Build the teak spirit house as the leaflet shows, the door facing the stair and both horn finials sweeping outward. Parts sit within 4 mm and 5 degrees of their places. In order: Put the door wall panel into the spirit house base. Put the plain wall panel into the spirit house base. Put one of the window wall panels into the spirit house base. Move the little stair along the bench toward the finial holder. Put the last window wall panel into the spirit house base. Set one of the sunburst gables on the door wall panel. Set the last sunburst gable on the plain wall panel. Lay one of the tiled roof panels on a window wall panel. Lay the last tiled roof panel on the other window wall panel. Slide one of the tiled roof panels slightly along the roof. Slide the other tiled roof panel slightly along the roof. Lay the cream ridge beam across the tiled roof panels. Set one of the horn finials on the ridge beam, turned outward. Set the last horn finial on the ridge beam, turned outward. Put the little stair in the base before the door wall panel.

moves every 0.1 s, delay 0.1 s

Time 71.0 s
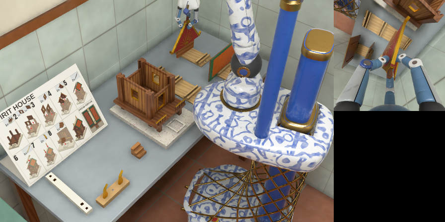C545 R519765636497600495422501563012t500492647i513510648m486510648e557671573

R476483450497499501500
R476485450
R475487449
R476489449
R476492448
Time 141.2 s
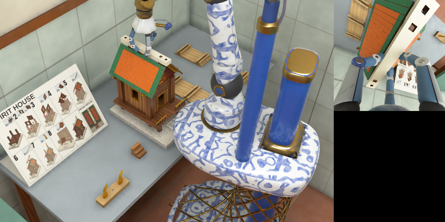C545 R479764596498600497435496424037t500478647i523517647m476517648e537671548

hold
R499501501
R498501501
hold
hold
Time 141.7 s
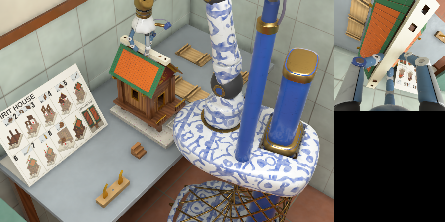C545 R478763597498600497435496424038t500477648i524517648m476517648e536671548

hold
Rt500502500i498495499m502495499
Rt500501500i499500500m501500500
Rt500499500i501501500m499500500
Rt500499499i502501500m498501500
Rt500498499i503501500m497501500
R500499501i503501500m496501500
R500492501t500489499i507502499m492502499
R499485499t500485499i511504499m489504499
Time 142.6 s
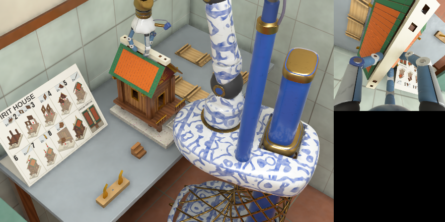C545 R478763597498600497435496424044t500474647i526519648m473519648e536671548

R496480493t500483499i514505499m487505499
R491479486499500501500t500489500i509503500m491504500
R482484472498500501500i504501500m497501500
R474491459498500501500
R471503452498499501500
